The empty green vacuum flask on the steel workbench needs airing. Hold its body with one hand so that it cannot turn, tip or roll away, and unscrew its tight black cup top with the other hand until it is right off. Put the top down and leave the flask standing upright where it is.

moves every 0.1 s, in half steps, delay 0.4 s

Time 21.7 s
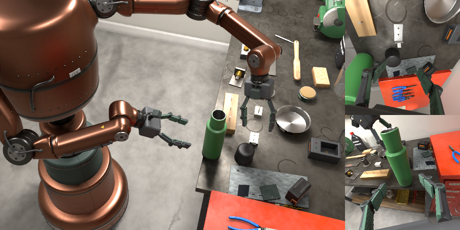C552 R522803465586550507508500400096e382787437 L592799474510591460586472457090e535735571

done
